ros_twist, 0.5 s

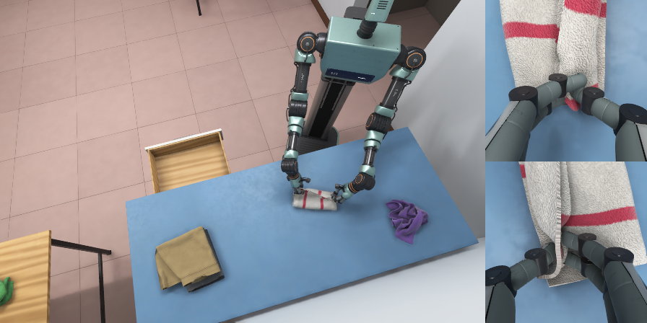R 641 -95 833, 19 43 -89, 98 -10 16, 2, tips 0 -15 144, 12 2 147, -12 4 146. L 639 90 834, 17 -36 -92, -99 -4 -17, 0, tips 0 11 143, 12 11 140, -12 -4 146. Base. Camera 1157 -253 2301, -38 -13 -91, -25 97 -4

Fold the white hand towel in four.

right_twist: {linear: {x: 0.003, y: 0.000, z: 0.004}, angular: {x: -0.01, y: -0.01, z: -0.01}}
right_gripper: {position: 0.000}
right_thumb: {thumb_x: 0.000, thumb_y: 0.000, thumb_z: 0.000}
right_index: {index_x: 0.000, index_y: 0.000, index_z: 0.000}
right_middle: {middle_x: 0.000, middle_y: 0.000, middle_z: 0.000}
left_twist: {linear: {x: 0.004, y: -0.001, z: 0.005}, angular: {x: 0.00, y: -0.01, z: 0.00}}
left_gripper: {position: 0.000}
left_thumb: {thumb_x: 0.000, thumb_y: 0.000, thumb_z: 0.000}
left_index: {index_x: 0.000, index_y: 0.000, index_z: 0.000}
left_middle: {middle_x: 0.000, middle_y: 0.000, middle_z: 0.000}
cmd_vel: {linear: {x: 0.000, y: 0.000}, angular: {z: 0.000}}
